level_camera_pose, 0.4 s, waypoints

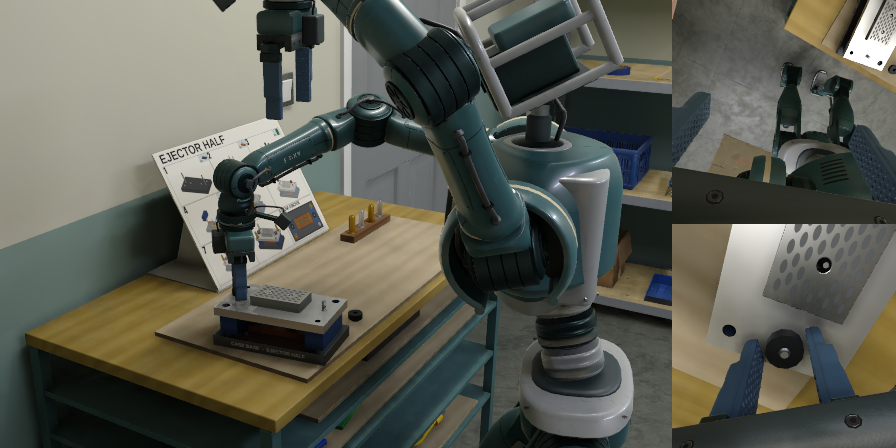R -177 615 1371, -1 100 1, 22 1 -98, 35. L -62 217 1094, 0 100 0, 27 0 96, 110. Base. Camera 713, 0 34 94, 100 0 0
R456654593499600501522501402035 L484554524500600500527500596110 B500500500

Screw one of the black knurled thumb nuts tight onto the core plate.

R456654593499600500589501455035
